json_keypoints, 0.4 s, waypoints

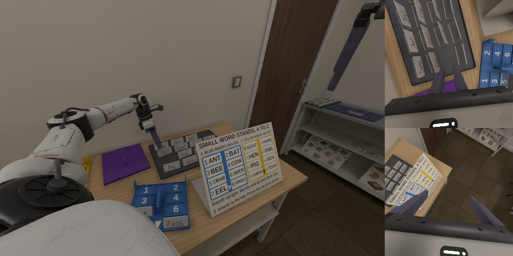R 562 35 521, 41 6 -91, 14 -99 0, 128. L 404 659 122, 19 -19 -96, -38 -92 10, 24. Base. Camera 129 68 587, 57 66 -50, 75 -66 0
{"right": {"points": [513.2, 28.1, 630.6, 551.6, 108.2, 521.1, 572.1, -38.4, 521.1]}, "left": {"points": [381.5, 681.3, 237.9, 396.0, 638.8, 124.5, 412.6, 679.4, 120.0]}, "base": [0.0, 0.0, 0.000]}

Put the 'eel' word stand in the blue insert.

{"right": {"points": [513.5, 28.5, 630.2, 551.8, 108.5, 520.6, 572.3, -38.0, 520.7]}, "left": {"points": [403.2, 706.3, 235.9, 431.4, 678.2, 120.6, 440.0, 721.4, 120.5]}, "base": [0.1, 0.0, 0.000]}
